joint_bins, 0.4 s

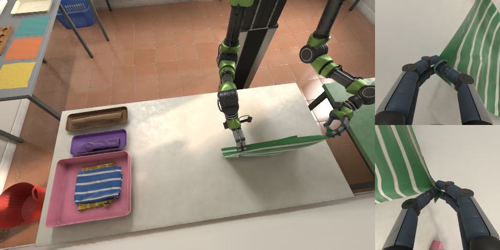R joints 17 0 111 19 -86 -15, 619 -290 281, 93 13 -34, 36 -15 92, 0, tips 0 -3 146, 12 5 147, -12 6 147. L joints 15 7 94 53 -97 -27, 618 151 280, 72 -67 -17, -54 -38 -75, 0, tips 0 4 146, 12 -5 148, -12 -4 147. Torso joints 766. Base. Camera 844 -563 1057, -44 6 -90, 16 99 -1

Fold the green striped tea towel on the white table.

125 134 118 122 130 129 0 128 128 128 128 128 128 128 128 128 126 134 117 122 131 123 0 128 128 128 128 128 128 128 128 128 128 128 128 128
